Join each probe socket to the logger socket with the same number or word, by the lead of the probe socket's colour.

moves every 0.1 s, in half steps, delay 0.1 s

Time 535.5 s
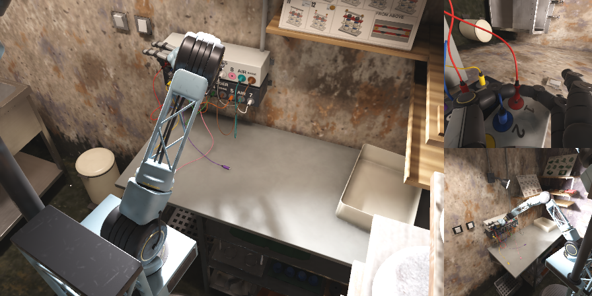C546 R435725591428549550454413519004t500483657i530595677m500511660r470594676e485633456

R498504511
R499500509
R499500509
R501500508
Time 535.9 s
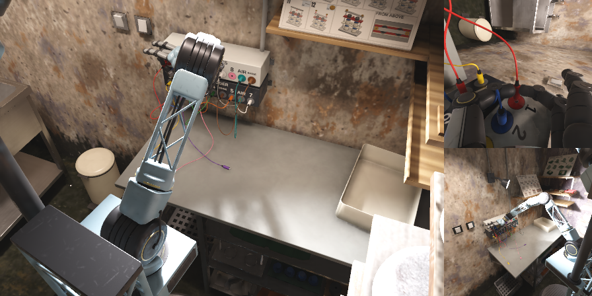C546 R434726593428549550454413519004t500483657i530595677m500511660r470594676e484634458

R503500507
R507498506502502499500
R511498506504504499500
R511496506504506499500
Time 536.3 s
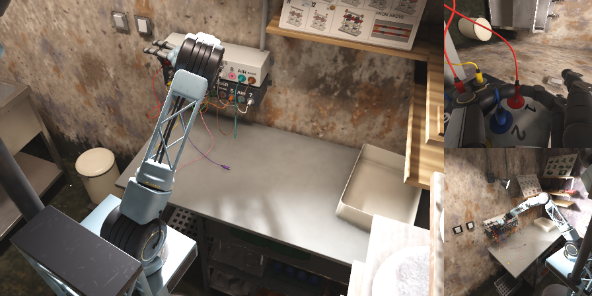C546 R434726594429549550454413519004t500483657i530595677m500511660r470594676e484635459

R513494506502506499500
R511496506
hold
R509498507
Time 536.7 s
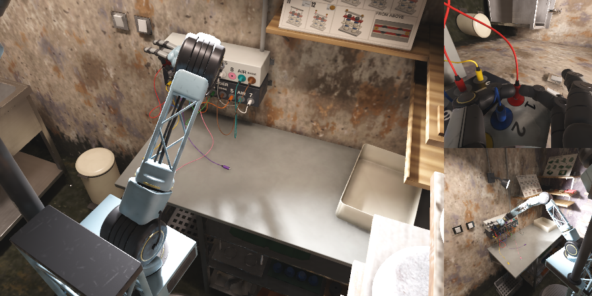C546 R435726595430549553454413519004t500483657i530595677m500511660r470594676e485634458

hold
hold
R503498503
R500498500r500501500
R500498500500500500500t500513493i500508496m500479486r500508496
